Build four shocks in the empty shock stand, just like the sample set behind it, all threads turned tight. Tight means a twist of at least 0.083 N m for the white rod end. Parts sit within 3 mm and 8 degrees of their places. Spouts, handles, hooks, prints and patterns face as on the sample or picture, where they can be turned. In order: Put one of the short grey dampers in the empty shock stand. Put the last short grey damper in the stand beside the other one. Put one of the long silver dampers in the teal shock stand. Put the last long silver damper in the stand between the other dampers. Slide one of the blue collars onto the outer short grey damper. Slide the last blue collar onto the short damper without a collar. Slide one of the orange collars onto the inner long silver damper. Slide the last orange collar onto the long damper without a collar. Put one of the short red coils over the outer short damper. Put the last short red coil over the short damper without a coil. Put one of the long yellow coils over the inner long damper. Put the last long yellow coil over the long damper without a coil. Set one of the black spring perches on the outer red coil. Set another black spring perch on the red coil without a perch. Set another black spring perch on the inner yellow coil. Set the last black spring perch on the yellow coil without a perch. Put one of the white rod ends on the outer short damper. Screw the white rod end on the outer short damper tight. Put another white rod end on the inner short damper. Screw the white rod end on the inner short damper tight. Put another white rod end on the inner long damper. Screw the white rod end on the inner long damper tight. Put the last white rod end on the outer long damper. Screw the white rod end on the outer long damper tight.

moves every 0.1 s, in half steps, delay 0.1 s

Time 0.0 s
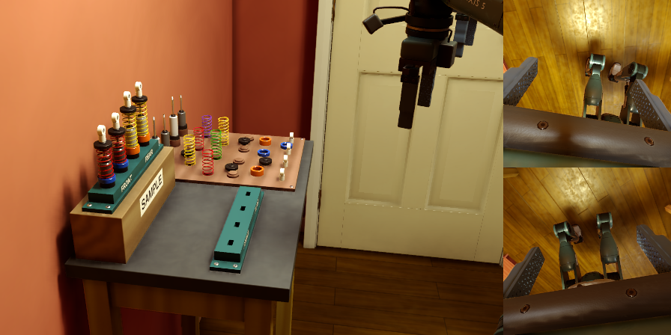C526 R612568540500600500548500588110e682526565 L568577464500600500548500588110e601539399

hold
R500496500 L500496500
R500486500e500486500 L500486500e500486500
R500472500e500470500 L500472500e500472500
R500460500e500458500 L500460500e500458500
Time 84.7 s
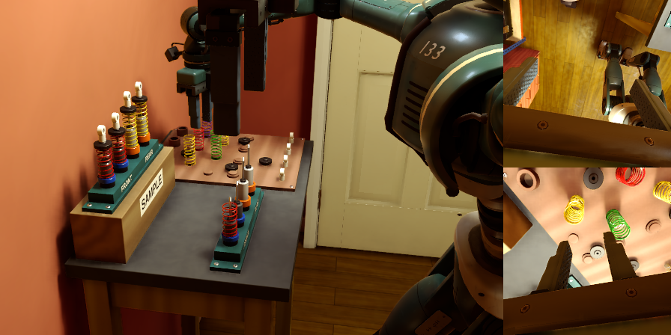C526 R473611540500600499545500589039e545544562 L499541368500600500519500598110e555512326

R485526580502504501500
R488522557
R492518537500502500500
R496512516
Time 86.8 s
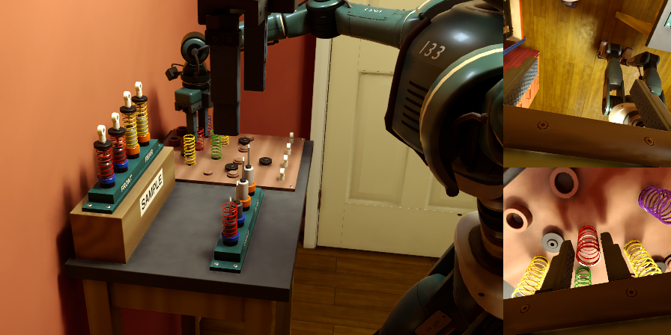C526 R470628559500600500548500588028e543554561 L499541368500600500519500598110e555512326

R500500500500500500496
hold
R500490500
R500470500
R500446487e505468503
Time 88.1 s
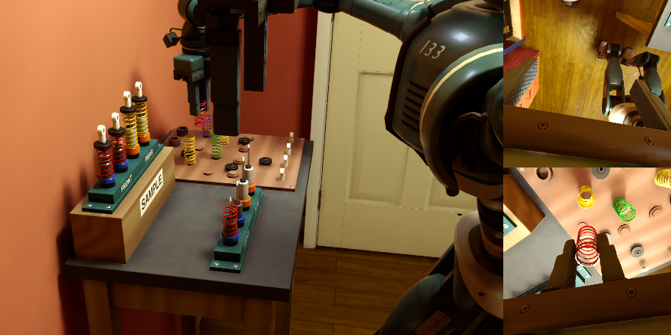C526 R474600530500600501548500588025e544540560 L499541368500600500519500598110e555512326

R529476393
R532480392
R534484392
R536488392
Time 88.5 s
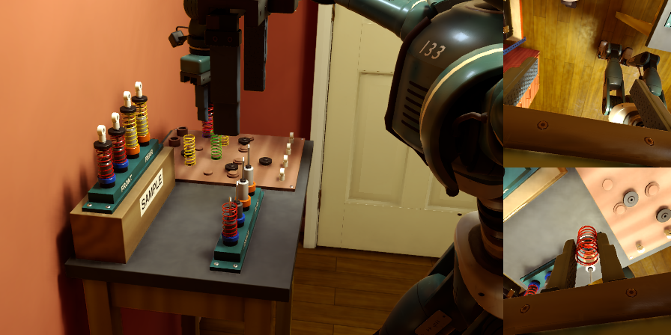C526 R481595507500600501548500588025e540534555 L499541368500600500519500598110e555512326

R536490392
R535492390e467480451
R535496390500500500500e466478444
R536502397e467482442
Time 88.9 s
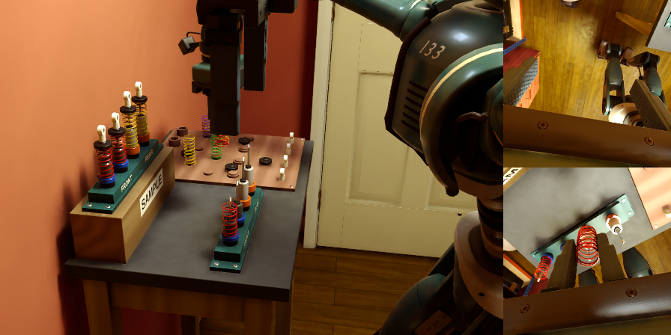C526 R489593485500600500548500588025e534531547 L499541368500600500519500598110e555512326

R534510405
R527516424
R516522448
R508518472
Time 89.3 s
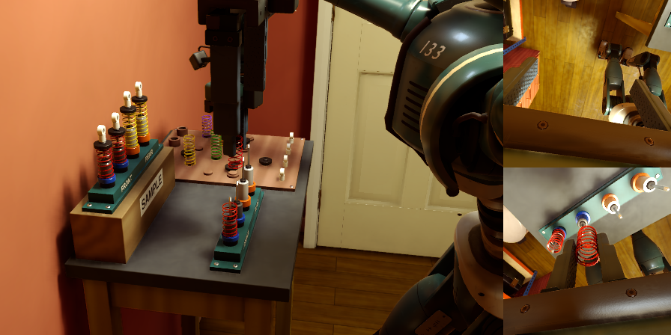C526 R495596466500600500548499588025e527529535 L499541368500600500519500598110e555512326

R502510492
hold
hold
R500500500
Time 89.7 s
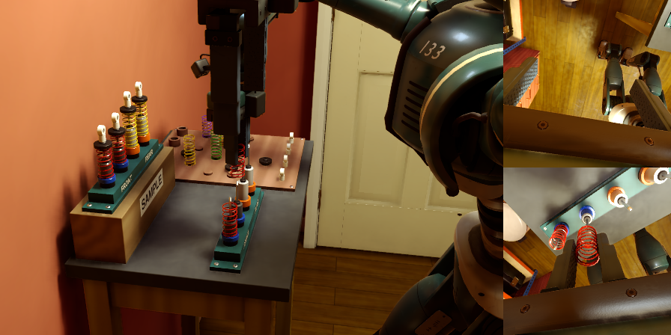C526 R496598464500600500548500588025e526530533 L499541368500600500519500598110e555512326

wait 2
R499518502
R499538502
R499554502
R499560502
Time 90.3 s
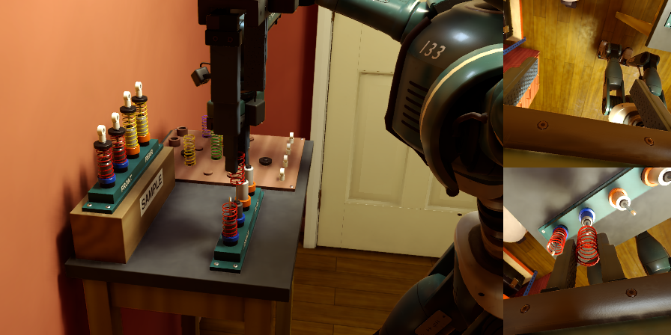C526 R496603465500600500548500588025e525532533 L499541368500600500519500598110e555512326

R499554502
R500544500
R500538500
R500536500
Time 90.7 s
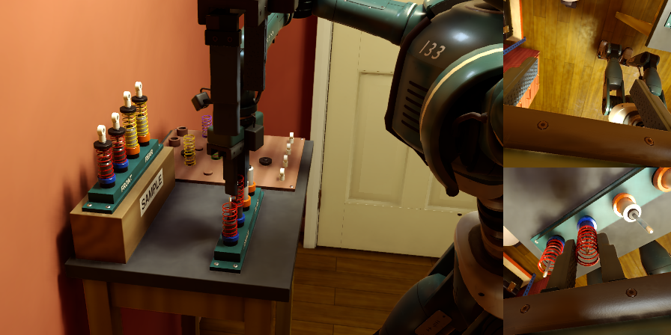C526 R496613465501600500548500588025e523537532 L499541368500600500519500598110e555512326

R499530502
R500522500
R500512500
hold
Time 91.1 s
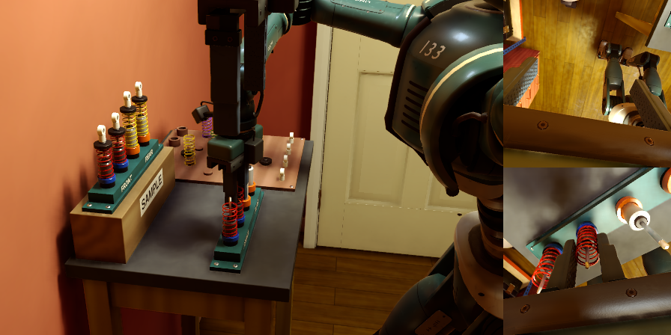C526 R496618465500600500548500588025e522541532 L499541368500600500519500598110e555512326

R500506500500500500500
hold
R500506500500500500514
hold
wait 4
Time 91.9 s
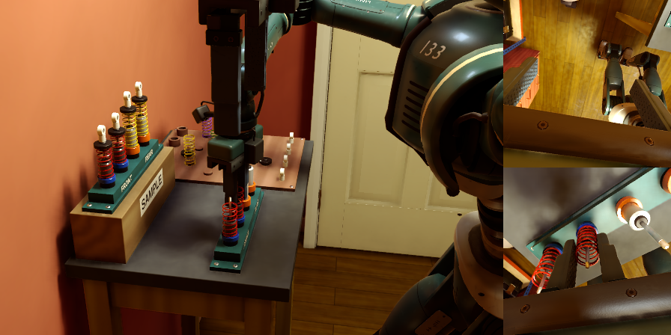C526 R496618465500600500548500588025e522541532 L499541368500600500519500598110e555512326

hold
hold
R500496500
R500482500e503482499
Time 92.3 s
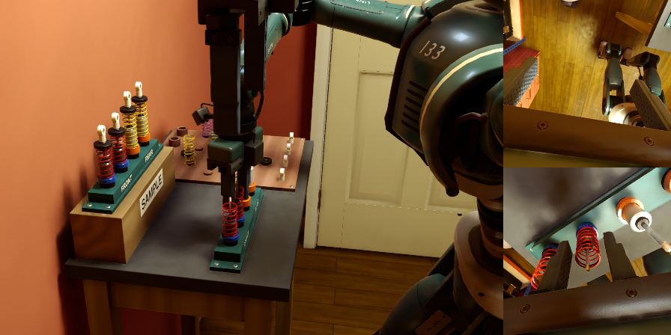C526 R496619465500600500548500588039e522541532 L499541368500600500519500598110e555512326

R496462503
R485446510
R472440524
R454448546
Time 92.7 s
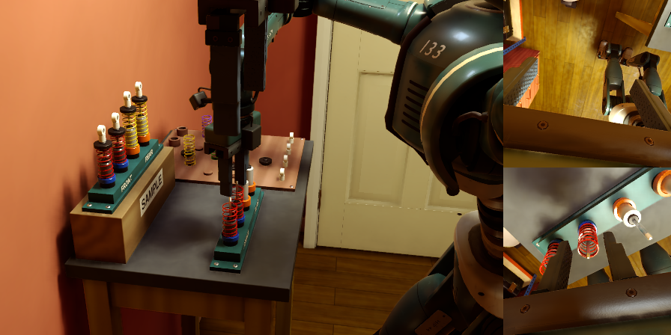C526 R494611466500600500548500588039e523537533 L499541368500600500519500598110e555512326

R442462564
R440476579
R447488588
R459498596
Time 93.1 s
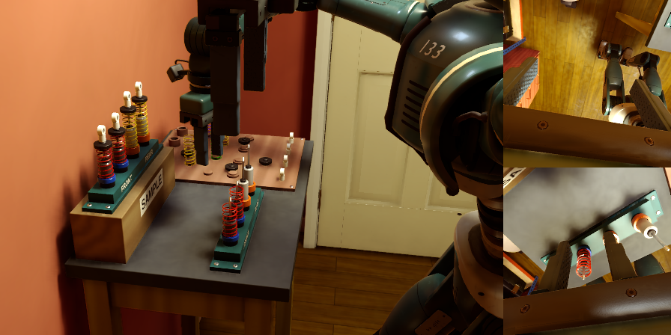C526 R482603480500600500548500588039e527535538 L499541368500600500519500598110e555512326

R467504602
R475508604
R477512603e529510540
R480514602e527508535
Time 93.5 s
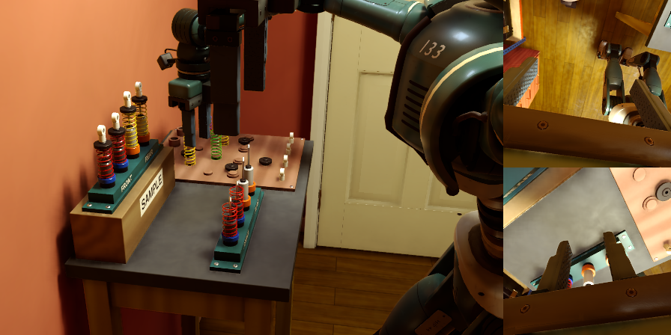C526 R475604501500600500548500588039e532538548 L499541368500600500519500598110e555512326

R480514602e526510532
R482516603
R479520600
R479522591
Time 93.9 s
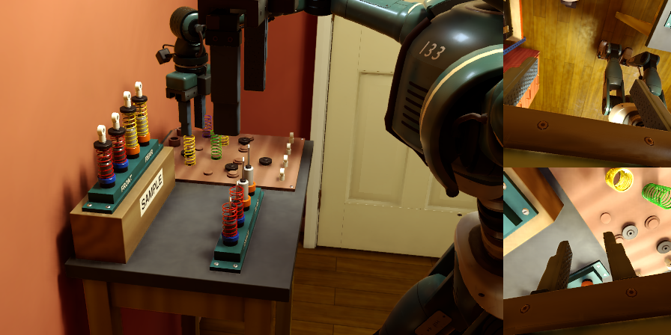C526 R471608523500600500548500588039e538540555 L499541368500600500519500598110e555512326

R480524577
R485524555
R490524533
R495514513
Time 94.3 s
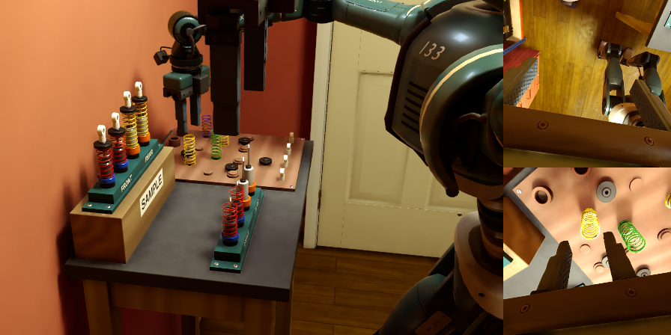C526 R467613537500600500548500588039e539545557 L499541368500600500519500598110e555512326

R498504504
hold
R500500500
R500502500
R500514500498500499500
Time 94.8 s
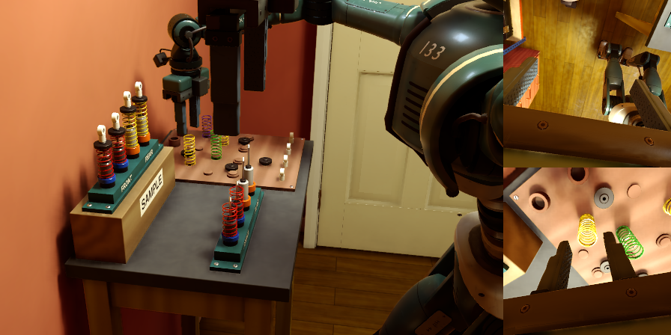C526 R466614538499600501548500588039e539546557 L499541368500600500519500598110e555512326

R500528500
R500538500
R500540500
R500534500
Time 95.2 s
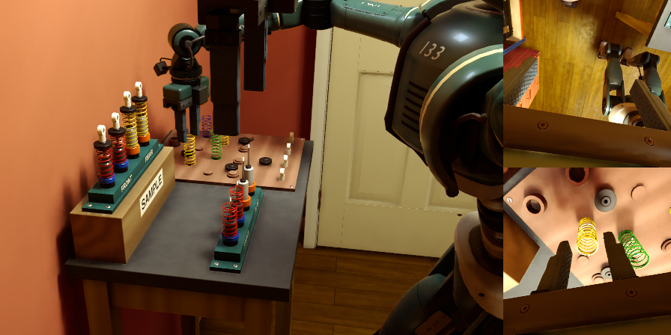C526 R466620538500600500548500588039e538548557 L499541368500600500519500598110e555512326

R500524500
R500512500
R500504500
hold
